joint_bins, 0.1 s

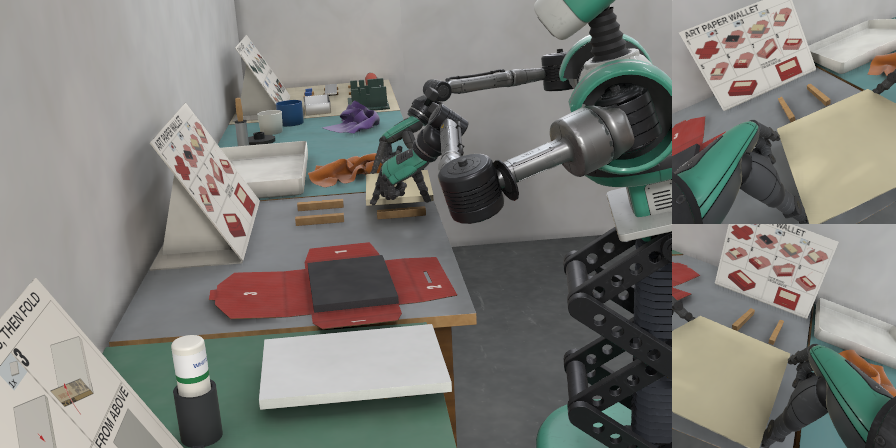R joints 74 78 -64 110 86 -46 27, 551 -265 62, -2 34 -94, 99 16 3, 72, tips 12 -12 123, 13 105 124, 6 44 75, -10 40 66, -21 39 59. L joints 84 28 -78 115 36 -84 99, 516 -49 60, 7 -32 -94, -99 -17 -2, 72, tips 12 13 123, 13 -105 124, 6 -44 75, -10 -40 66, -21 -39 60. Torso joints 166. Base. Camera 236 1759 618, 22 -92 -31, -98 -20 -8

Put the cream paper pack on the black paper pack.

128 127 128 129 126 128 130 184 128 128 128 128 128 128 128 128 128 128 128 128 128 128 128 128 129 128 128 128 128 127 192 129 128 128 130 127 128 128 128 128 128 128 128 128 128 128 128 128 128 128
